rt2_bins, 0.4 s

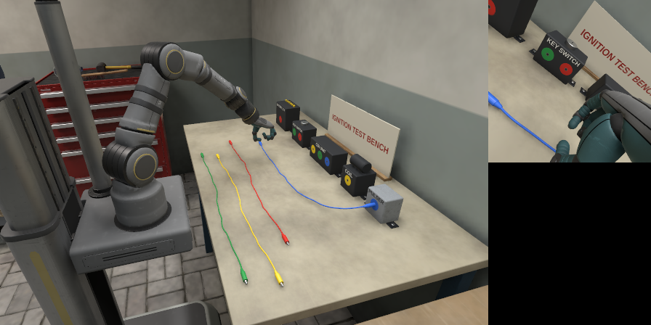R 497 282 63, 1 12 -99, 99 -11 0, 10, tips 15 23 90, 14 56 91, 6 37 62. Base. Camera 170 -706 535, 21 85 -47, 97 -26 -3

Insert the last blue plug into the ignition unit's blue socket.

0 128 129 127 128 128 128 223 128 128 128 128 128 128 128 128 128 139 173 128
